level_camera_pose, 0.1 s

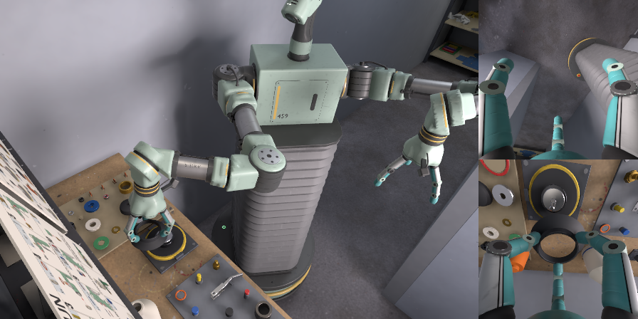R -204 788 533, -9 99 -10, 36 -6 -93, 62, tips 0 -39 146, 34 19 146, -34 19 146. L 494 668 637, 0 100 0, -99 0 -13, 142, tips 0 82 147, 71 -41 147, -71 -41 147. Base. Camera 929, 4 69 72, 100 -5 0
R449697383491599490536494407062t500500500i500500500m500500500 L624667409500600500401500487142t500500500i500500500m500500500 B500500500

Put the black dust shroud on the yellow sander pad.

R455696394493599492535495407048t500511497i485491495m515492496
